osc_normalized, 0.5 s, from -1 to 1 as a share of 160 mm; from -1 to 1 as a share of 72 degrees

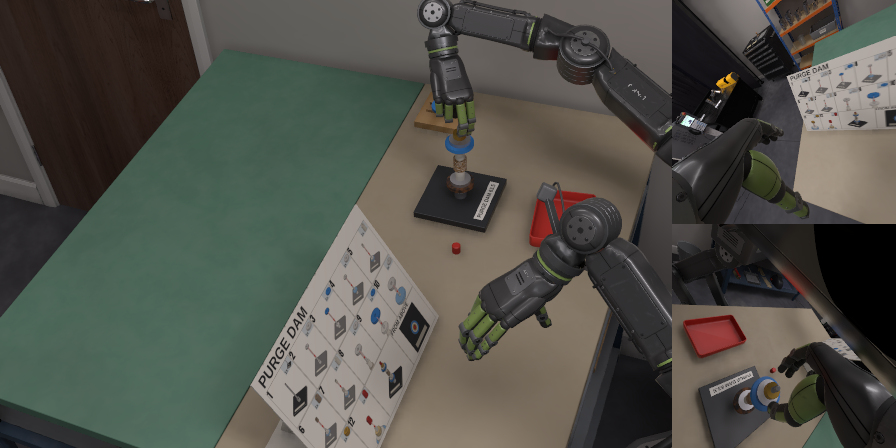R 394 -560 224, 1 1 -100, 1 100 1, 45, tips 15 17 125, 24 76 126, 6 76 125, -10 40 66, -21 39 59. L 525 75 364, 0 0 -100, -100 0 0, 96, tips 15 12 123, 21 -106 124, 4 -106 125, -13 -107 122, -28 -104 102. Base. Camera 838 887 1459, -8 -71 -70, -97 21 -10

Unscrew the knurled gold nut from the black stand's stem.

[-0.013, -0.001, -0.001, 0.003, 0.011, -0.689, 0.36, 0.000, 0.036, -0.005, 0.000, -0.034, -0.002, 0.000, -0.037, -0.002, 0.000, 0.000, 0.007, 0.000, 0.000, 0.000, -0.005, -0.003, 0.002, 0.000, 0.000, 0.000, -1.00, 0.000, 0.000, 0.000, 0.000, 0.000, 0.000, 0.000, 0.000, 0.000, 0.000, 0.000, 0.000, 0.000, 0.000, 0.000, 0.000, 0.000, 0.000]
